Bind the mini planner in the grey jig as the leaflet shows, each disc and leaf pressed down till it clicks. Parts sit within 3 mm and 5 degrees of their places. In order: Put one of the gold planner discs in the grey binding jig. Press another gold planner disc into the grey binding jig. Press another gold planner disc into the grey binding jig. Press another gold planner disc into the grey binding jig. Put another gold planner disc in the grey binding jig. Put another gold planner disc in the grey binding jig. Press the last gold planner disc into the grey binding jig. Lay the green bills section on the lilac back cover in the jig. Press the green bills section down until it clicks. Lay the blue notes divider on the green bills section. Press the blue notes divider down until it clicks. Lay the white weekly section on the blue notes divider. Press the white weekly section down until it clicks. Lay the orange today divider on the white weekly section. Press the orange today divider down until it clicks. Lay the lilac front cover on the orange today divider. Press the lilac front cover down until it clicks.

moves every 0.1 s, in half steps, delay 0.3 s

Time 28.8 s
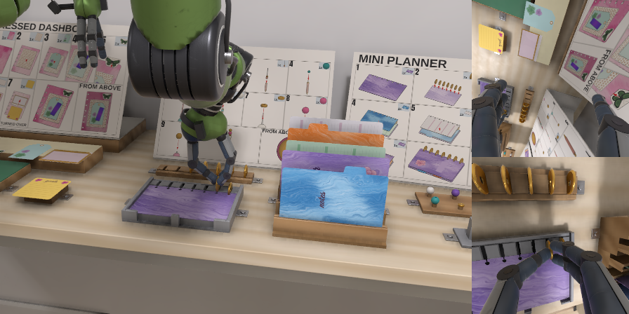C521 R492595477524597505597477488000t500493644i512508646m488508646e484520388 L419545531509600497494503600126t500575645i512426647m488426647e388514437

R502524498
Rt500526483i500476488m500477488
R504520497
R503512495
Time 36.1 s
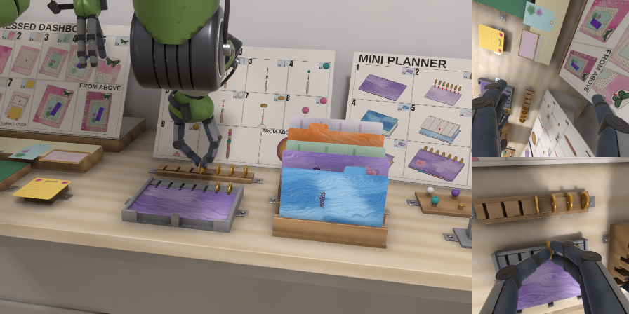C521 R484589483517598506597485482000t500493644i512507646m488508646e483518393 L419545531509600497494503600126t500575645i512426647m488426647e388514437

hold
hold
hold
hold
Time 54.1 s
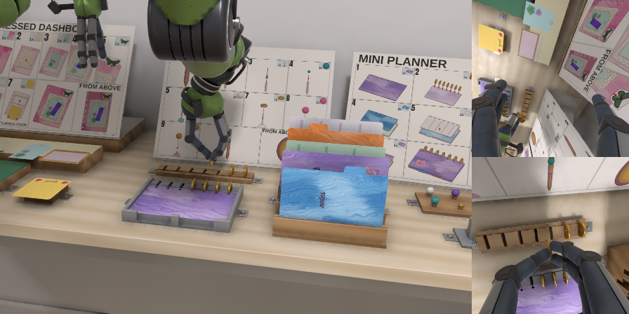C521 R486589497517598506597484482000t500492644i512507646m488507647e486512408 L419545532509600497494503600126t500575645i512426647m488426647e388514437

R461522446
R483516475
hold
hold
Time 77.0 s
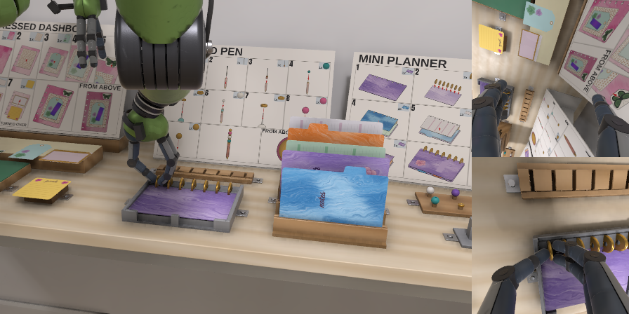C521 R460598482516598505598484486005t500490643i512512646m488511645e478518393 L419545531509600497494503600126t500575645i512426647m488426647e388514437

R612418467505556507500
R637414460508568509500t500501500
R651410457508574511500t500499500
R657408456510578512500t500498501
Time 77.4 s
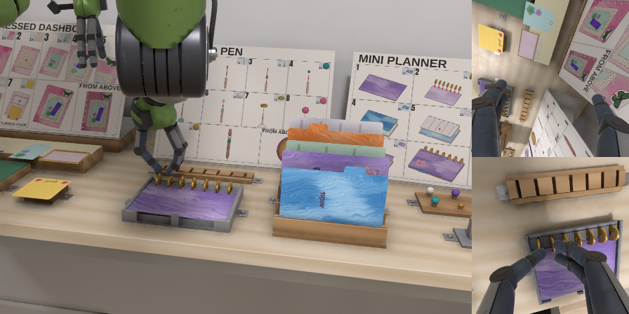C521 R466590480515599505596486476011t500486645i512513646m488514646e480520387 L419545532509600497494503600126t500575645i512426647m488426647e388514437

R658408454510580512500m500501500
R654410455510578512500
R648414456510574512500t500499500
R646426456512572512500
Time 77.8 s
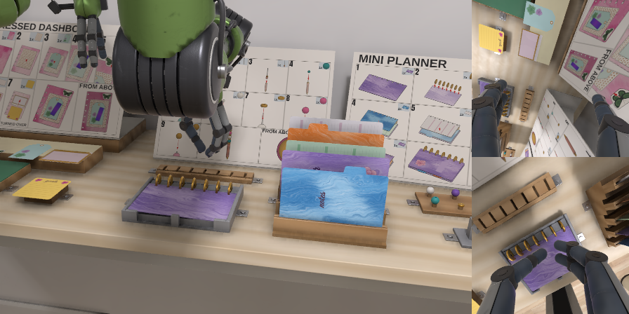C521 R489576474511599504580494440011t500486645i512514647m488514646e483522376 L419545531509600497494503600126t500575645i512426647m488426647e388514437

R644438456514572510500
R650458455516572511500
R652478455516572511500
R650500455518572511500
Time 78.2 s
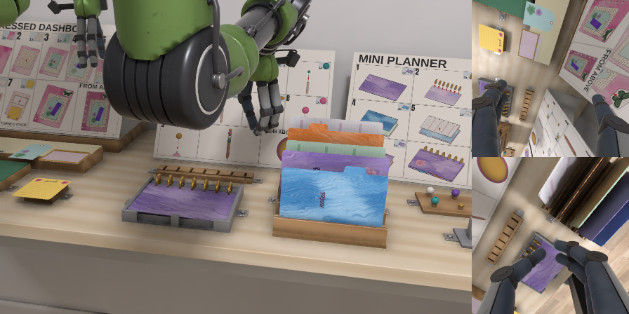C521 R514562467505600507549504413013t500485645i512514647m488515646e483522370 L419545531509600497494503600126t500575645i512426647m488426647e388514437

R639516459518566509500
R610524467514552508500
R577524475509536504500
R542516486506520501500
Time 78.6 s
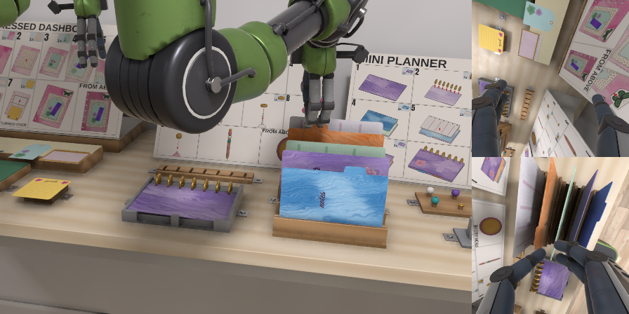C521 R538557461502599515510515402013t500484645i512514647m488515646e484522370 L419545531509600497494503600126t500575645i512426647m488426647e388514437

hold
R506502497
hold
hold
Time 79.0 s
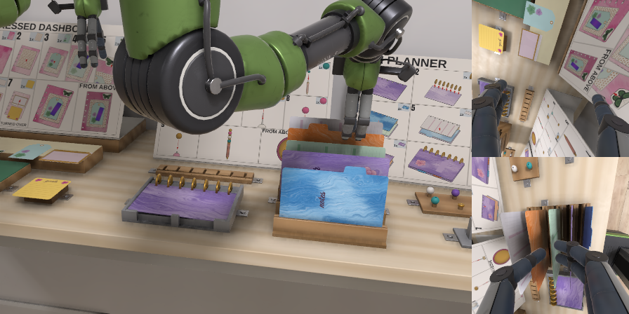C521 R553561456503598521486521403013t500484645i512514647m488515646e485522370 L419545531509600497494503600126t500575645i512426647m488426647e388514437

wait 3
R498502498
R498506500
R496516501498502500500
R496524501
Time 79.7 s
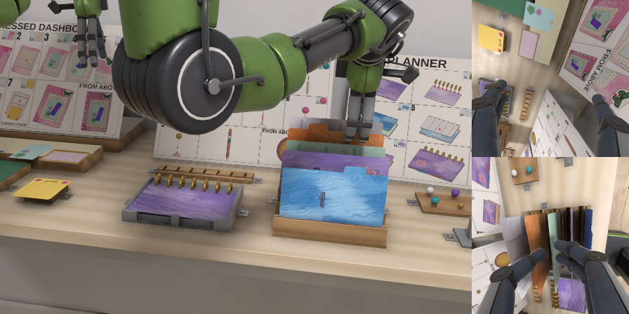C521 R554561456504598522484522404013t500484645i512514647m488515646e485522370 L419545531509600497494503600126t500575645i512426647m488426647e388514437

R496530501
R498532500
R498526500
R498520500t500504500i500496500m500496500
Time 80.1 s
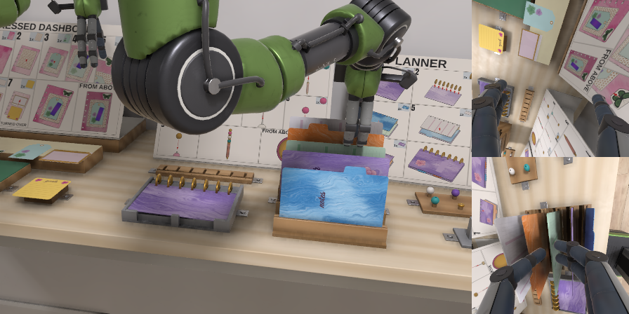C521 R553564457504598521484521404013t500484645i512514647m488515646e485522370 L419545531509600497494503600126t500575645i512426647m488426647e388514437

Rt500505500i500495500m500495500
Ri500495500
Rt500505500i500495500m500495500
R500500498t500505500i500495500m500495500
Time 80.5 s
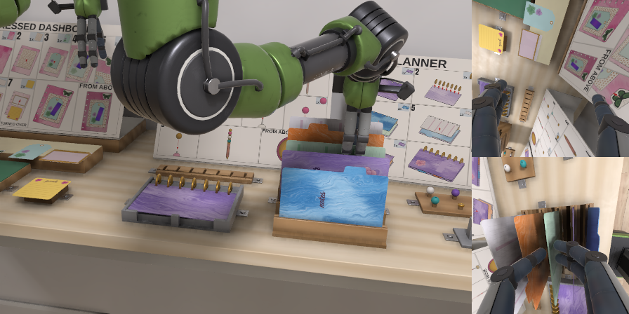C521 R553569457504598521484521404010t500486645i512513647m488513647e485522370 L419545531509600497494503600126t500575645i512426647m488426647e388514437

Rt500505500i500495500m500495500
Rt500505497i500496498m500496498
Rt500516491i500487494m500488494
Rt500526483i500479488m500480489
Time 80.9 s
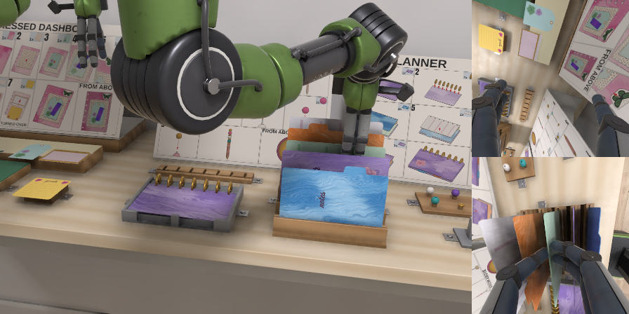C521 R553569457504598521484521404000t500491646i512508647m488508647e485522370 L419545531509600497494503600126t500575645i512426647m488426647e388514437

Rt500528482i500477487m500478488
Rm500478488
hold
R498496498
R498490498
R498480498498500500500
R500464500490500502500
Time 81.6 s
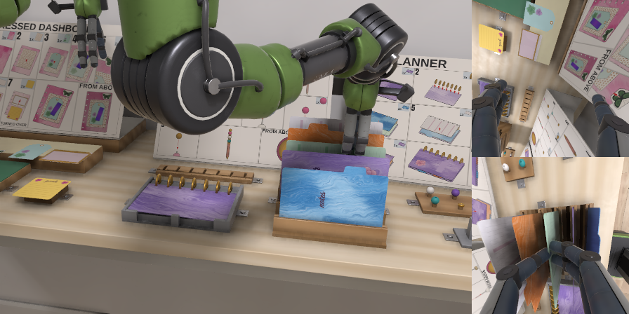C521 R553569457504598520483521404000t500493644i512507646m488507646e485522370 L419545531509600497494503600126t500575645i512426647m488426647e388514437

R500448500480500504500
R500430498467498506500
R497414496456498506500
R489398496460496502500
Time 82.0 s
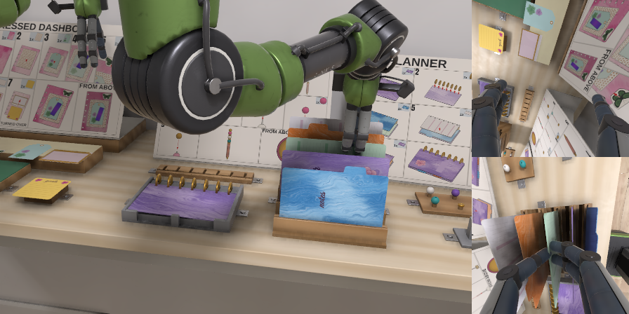C521 R553567457503598519483519403000t500493644i512507646m488507646e485522370 L419545531509600497494503600126t500575645i512426647m488426647e388514437

R475390495466490494500
R452388493475478486500
R431392491477466478500
R417404489478458472500t500525485i500477487m500477487
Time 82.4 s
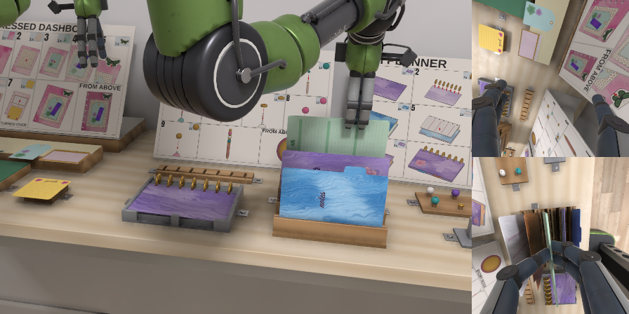C521 R553555456501600499485499401000t500494643i512507646m488507646e492521378 L419545531508600497494503600126t500575645i512426647m488426647e388514437

R408420489478452468500
R398446487476444462500
R388472487476436458500
R383494485475430456500
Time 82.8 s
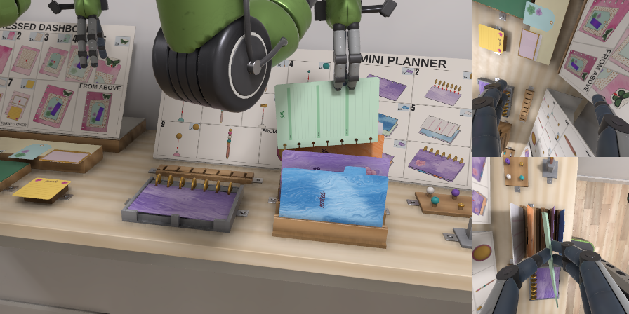C521 R544537455513598487499487401000t500494643i512507646m488507646e493520382 L419545531508600497494503600126t500575645i512426647m488426647e388514437

R383506483477428455500
R387516483479428455500
R393526482481428455500
R397538483484430456500
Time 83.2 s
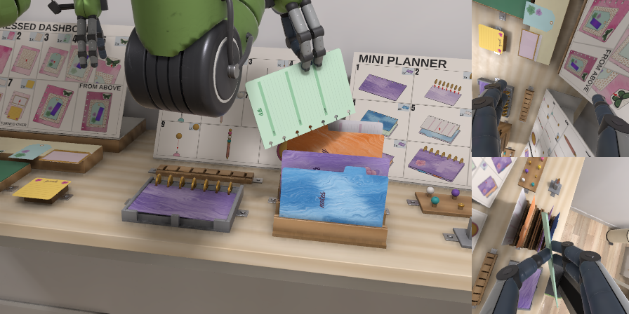C521 R528531454540590483527471408000t500494643i512507646m488507646e485521378 L419545532508600497494503600126t500575645i512426647m488426647e388514437

R401550484484432458500
R403566484486430458500
R401578482488426458500
R401586480488422456500t500524486
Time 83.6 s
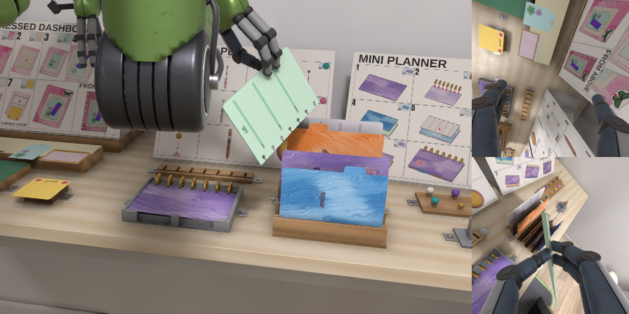C521 R510534451566575495550451429000t500494643i512507646m488507646e481522364 L419545531509600497494503600126t500575645i512426647m488426647e388514437

R401588480489422455500
R405586481490424457500
R411582480492426459500
R415580481493428461500i500476486
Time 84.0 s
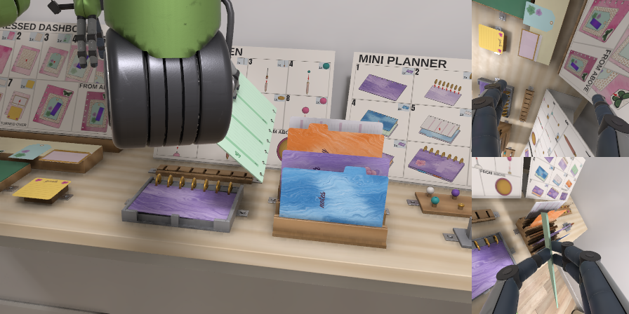C521 R494545450580557520559432456000t500494643i512507646m488507646e486521350 L419545531509600497494503600126t500575645i512426647m488426647e388514437

R417580483495428460500
R424578484495426460500
R434578484495424460500
R457578486496424460500
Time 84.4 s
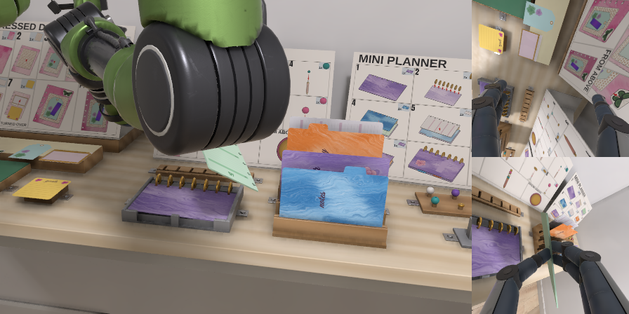C521 R479558448577539551553417484000t500494643i512507646m488507646e495519345 L419545531509600497494503600126t500575645i512426647m488426647e388513437

R476578490498424460500
R495576493499426462500
R501568494499432464500
R503556493498444470500
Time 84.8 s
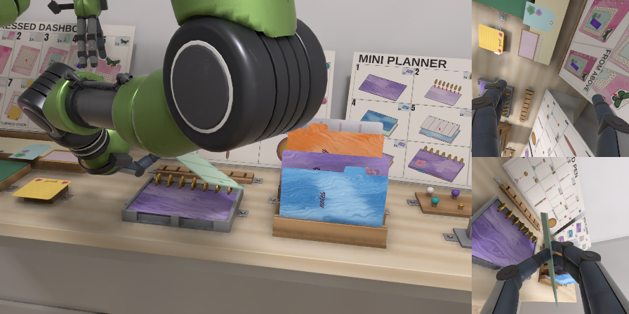C521 R468571446556525579534406505000t500494643i512507646m488507646e502517346 L419545531509600497494503600126t500575645i512426647m488426647e388513437

R503540493500458478500t500523487m500476486
R501524496500474488500
hold
hold
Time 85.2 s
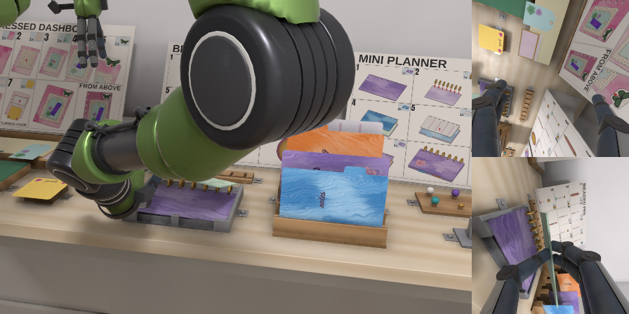C521 R466582446527516595510401514000t500494643i512507646m488507646e505515340 L419545531509600497494503600126t500575645i512426647m488426647e388513437

hold
hold
hold
hold
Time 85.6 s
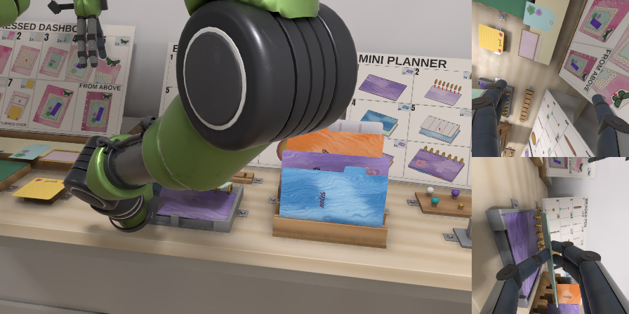C521 R466585446516515597503401515000t500494643i512507646m488507646e505515337 L419545531509600497494503600126t500575645i512426647m488426647e388513437

hold
R500504500
R500512502
R501526504
R501536508
R502538512
R503530516498500500500
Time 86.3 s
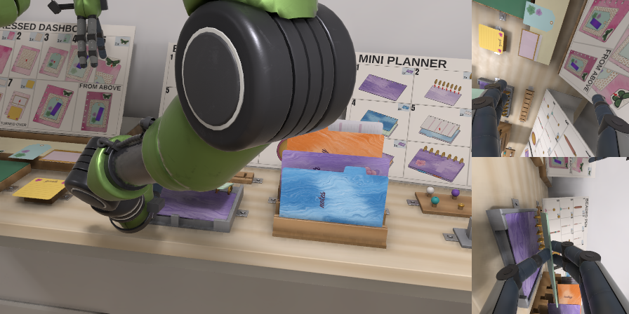C521 R467586446516515597503401515000t500494643i512507646m488507646e504515338 L419545531509600497494503600126t500575645i512426647m488426647e388513437

R503520518
R504508522
R501504518i500475485
R503500514
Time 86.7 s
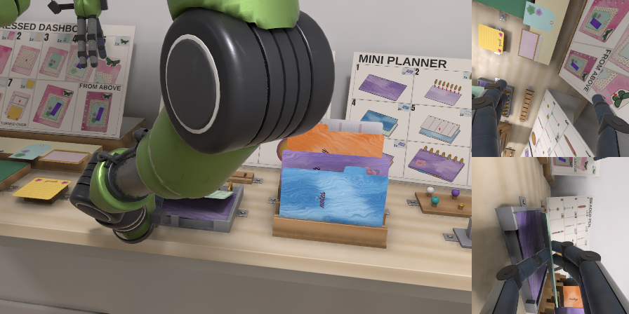C521 R467592448517515597503401515000t500494643i512507646m488507646e501516340 L419545531509600497494503600126t500575645i512426647m488426647e388513437

hold
hold
hold
Rt500522488m500476485
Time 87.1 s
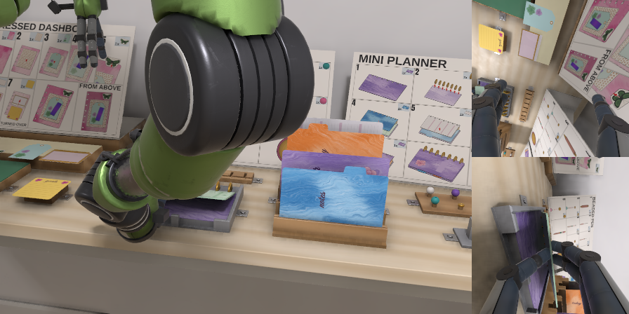C521 R468593451517516597503401516000t500494643i512507646m488507646e498517341 L419545531509600497494503600126t500575645i512426647m488426647e388513437

hold
hold
R500500502492500501500t500517492i500479488m500480489
R500502502482500501500t500512496i500483491m500484492
R500504502466500504500t500507498i500487494m500488494
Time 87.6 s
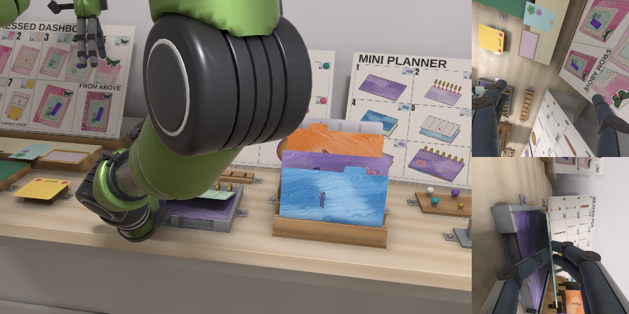C521 R468593451516516597503401516000t500494643i512506646m488507646e498517340 L419545531509600497494503600126t500575645i512426647m488426647e389513437

R502506502450500505500t500506498i500489495m500490495
R501506504441500509500t500505498i500491495m500492496
R501506504435500510500t500505498i500492496m500493497
R499504506433500513500t500505498i500494497m500495498
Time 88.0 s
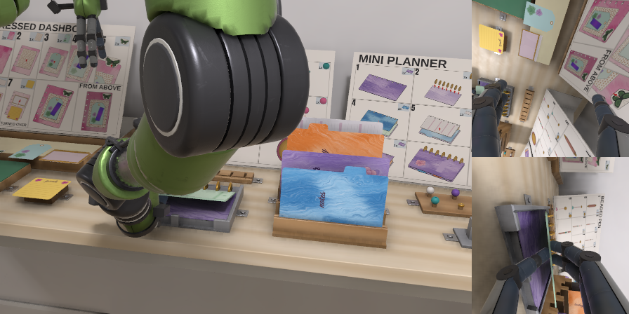C521 R468593451516527595504404527000t500492645i512506646m488506646e497517339 L419545531509600497494503600126t500575645i512426647m488426647e389513437

R500500508431500513500t500506498i500496499m500497499
R500496508427500514500i500497499m500498499
R500492510429500513500t500505498i500498500m500499500
R500492508439500512500t500503499i500499500m500499500
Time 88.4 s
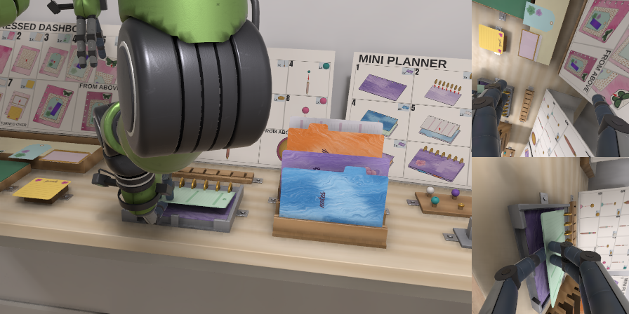C521 R468595451514559579509419558000t500489646i512505645m488505645e491518340 L419545531509600497494503600126t500575645i512426647m488426647e388513437

R499494504453500509500t500502499i500501500m500501500
R498496498469500506500t500503498i500502500m500502500
R499498494t500502497i500504500m500504500
R498498490t500501498i500505501m500505501
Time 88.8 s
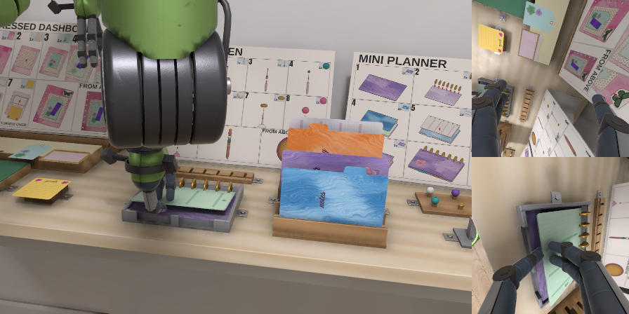C521 R468595452509584553514446583005t500483648i512505645m488505644e484521353 L419545531509600497494503600126t500575645i512426647m488426647e389513437

R498498488t500497498i500511502m500511502
R498494488t500497498i500512502m500513502
R498488490500502500500t500502499i500504501m500504501
R501480494503510504500t500504500i500498501m500499501
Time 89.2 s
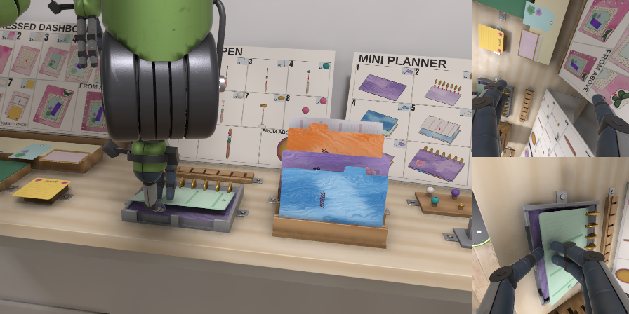C521 R468595451507589545515455588010t500482646i512509645m488509645e482522358 L419545531509600497494503600126t500575645i512426647m488426647e389514437

R504476497506522509500i500496500
R509480506511544516500i500498500
R513490516515564526500t500501500
R517498523520582531500
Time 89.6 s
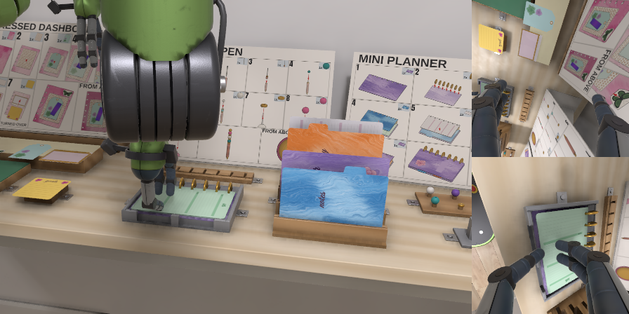C521 R467593450508589545517455587015t500483645i512515647m488516647e483522357 L419545531509600497494503600126t500575645i512426647m488426647e388514437

R520504529523590536500
R520504531523594536500
R520506531523592536500
R520506529523592536500
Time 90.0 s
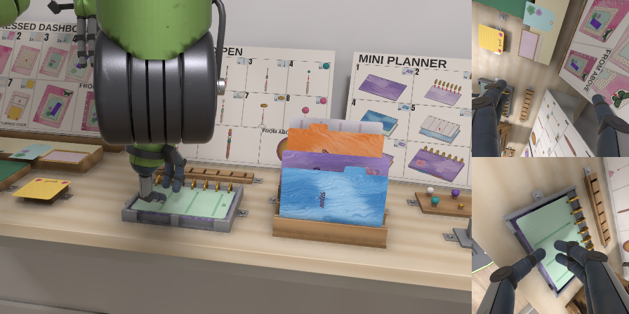C521 R470591453513586549553453571013t500484645i512514647m488514647e483521354 L419545531509600497494503600126t500575645i512426647m488426647e388514437

R519506527523590536500
R517506527523588534500
R517504527522582532500
R512504522519568527500
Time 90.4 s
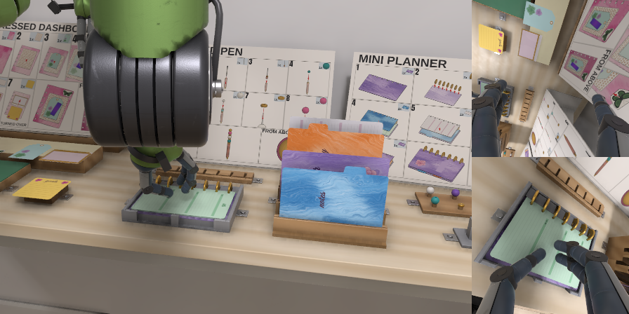C521 R473592458522584550588461527013t500484645i512514647m488514647e482521351 L419545531509600497494503600126t500575645i512426647m488426647e388514437

R509502517514550520500
R506500509508530513500
R503500504
hold
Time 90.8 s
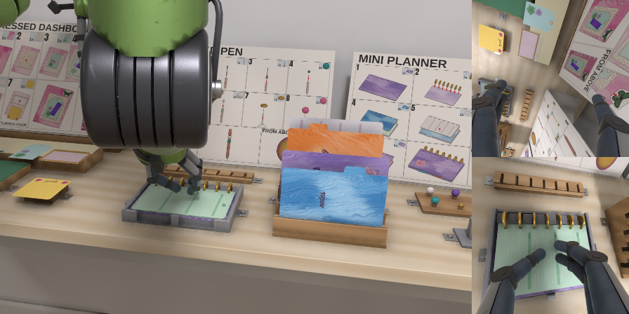C521 R476593463529583548595477482013t500484645i512514647m488514647e482521349 L419545531509600497494503600126t500575645i512426647m488426647e388514437

hold
hold
R500498498
hold
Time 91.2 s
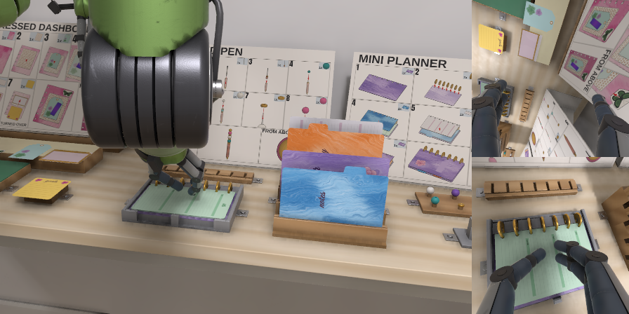C521 R477594464531583547594481472013t500484645i512514647m488514647e482521349 L419545531509600497494503600126t500575645i512426647m488426647e388514437

hold
R500504498
R500512500
R502524502
R503532504
R502530502
R502526500
R504526499
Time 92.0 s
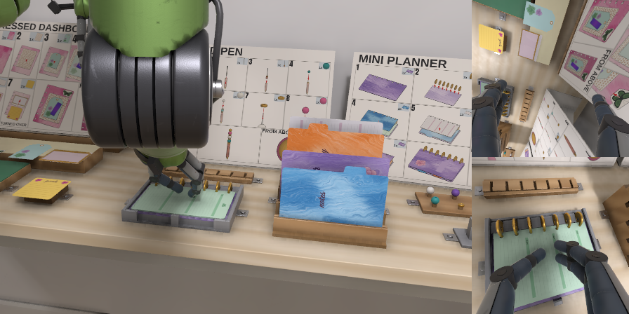C521 R477595464531583547594481472013t500484645i512514647m488514647e482521350 L419545531509600497494503600126t500575645i512426647m488426647e388514437

Ri500499500
Rt500503500i500496499m500496500
Rt500507498i500493498m500493499
Rt500510496i500491497m500490498
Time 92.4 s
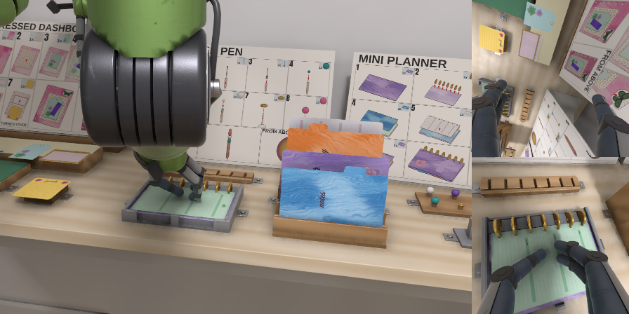C521 R477597464531582548594481472012t500486645i512514647m488516646e482521351 L419545531509600497494503600126t500575645i512426647m488426647e388513437

Ri500494497
R500516498t500503499i500498499m500493500
R498504498t500496502i500504501m500497502
R501486496501502504500t500491504i500507503m500500503
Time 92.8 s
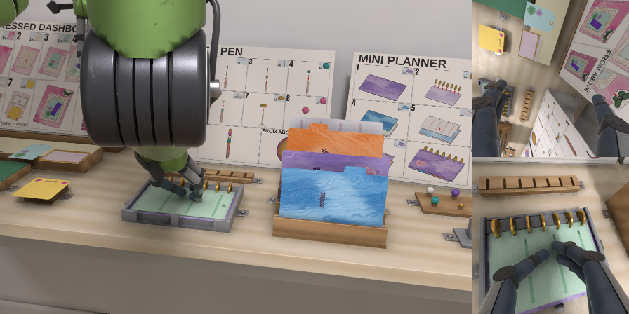C521 R477597464532582548594480472002t500492643i512508645m488514644e482521351 L419545531509600497494503600126t500575645i512426647m488426647e389513437

R513464493499508506500t500490504i500508503m500501503
R536438487498522511500
R565414478497538517500
R591404466494554523500t500499500
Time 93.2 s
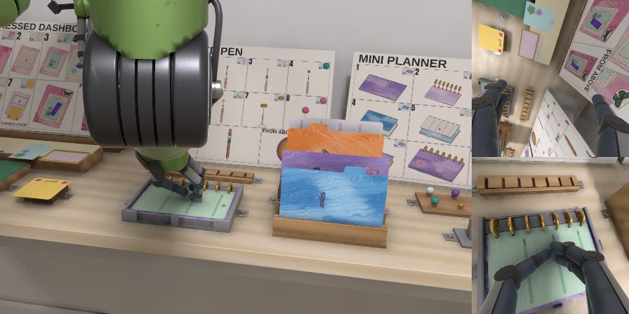C521 R477597464531583547594480472003t500491643i512509645m488513645e482521351 L419545531509600497494503600126t500575645i512426647m488426647e389514437

R610400459493564530500
R620402457494570532500
R624408458496570531500
R630418457496572533500
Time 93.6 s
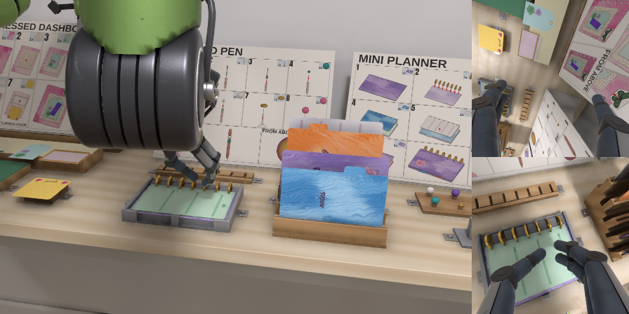C521 R486586462532586540589487457013t500485646i512514647m488514647e480520346 L419545532509600497494503600126t500575645i512426647m488426647e388514437

R639432451498578535500
R653450447501584538500
R664470442504588542500
R666486440506588542500
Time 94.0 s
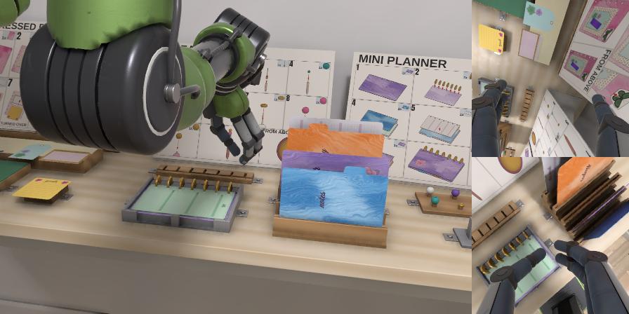C521 R505571455527593526568501426013t500485645i512514647m488514647e474520345 L419545531509600497494503600126t500575645i512426647m488426647e388513437

R660494443507584539500
R639498449508572533500
R610500459507556525500
R576500469505538517500
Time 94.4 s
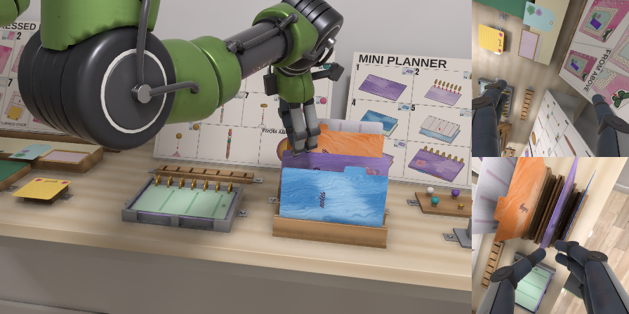C521 R530565446514597517525513404013t500485645i512514647m488514647e471521354 L419545531509600497494503600126t500575645i512426647m488426647e388514437

hold
R517500491500510502500
hold
hold
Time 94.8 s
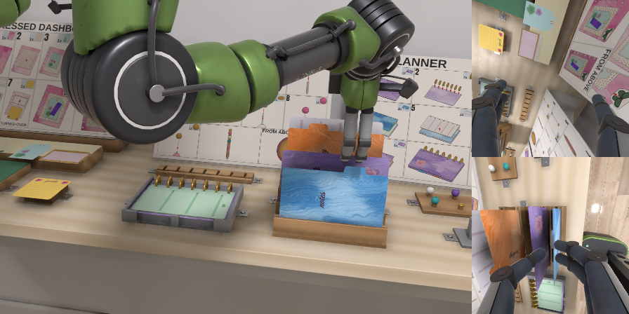C521 R550565439504598519488519402013t500485645i512514647m488514647e475522362 L419545531509600497494503600126t500575645i512426647m488426647e388514437

hold
hold
hold
R498502500
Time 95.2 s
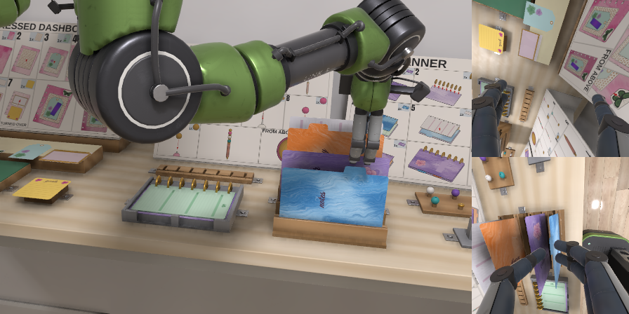C521 R552565438503598519484519403013t500485645i512514647m488514647e476522362 L419545531509600497494503600126t500575645i512426647m488426647e388514437

R498506502
R499516504
R499524504500500502500
R498532502
R498534500
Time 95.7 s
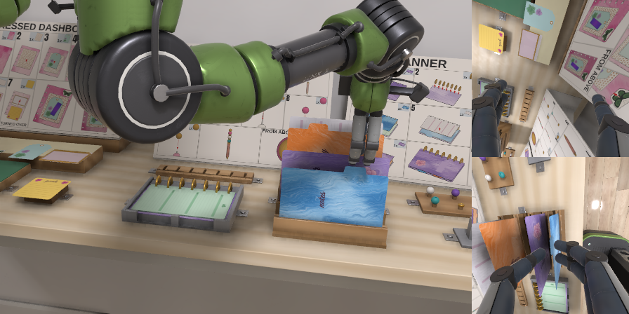C521 R552565438504598518484519403013t500485645i512514647m488514647e476522362 L419545531509600497494503600126t500575645i512426647m488426647e388514437

R500528500
R500520500t500504500i500495500m500495500
Rt500505500
Rt500505500i500494500m500494500
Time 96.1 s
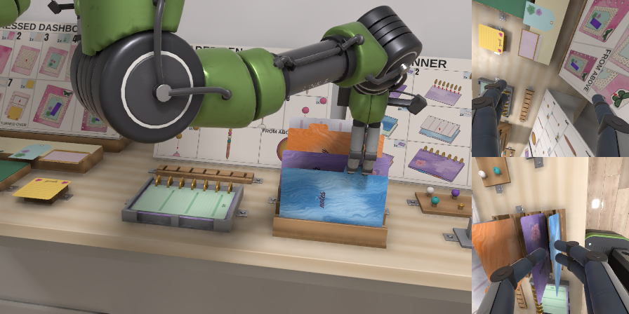C521 R552570439503598518484519403013t500485645i512514647m488514647e476522363 L419545531509600497494503600126t500575645i512426647m488426647e388514437

Rt500505500i500494500m500494500
Rt500505500i500494500m500494500
Rt500503500i500498500m500498500
Rt500510494i500491495m500491495
